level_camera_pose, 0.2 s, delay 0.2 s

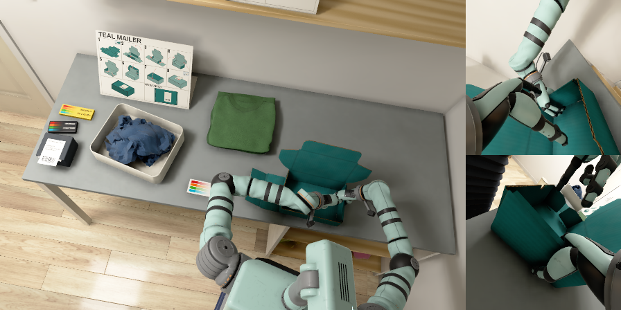R 520 1483 500, 0 100 0, -97 0 25, 6, tips 13 26 104, 18 43 104, 4 45 104. L 445 1381 458, 23 96 19, -94 26 -20, 60, tips 13 10 103, 13 -88 103, 5 -36 63. Base. Camera 1496, 5 90 43, 100 -5 0
R630871375500600500403500525006t500500500i500500500m500500500 L611845365523596519406526480060t500500500i500500500m500500500 B500500500

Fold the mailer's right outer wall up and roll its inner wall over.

R630872375501600500403501525000t500510497i500497499m500499500 L598842368512599511413516453061t500501500m500499499
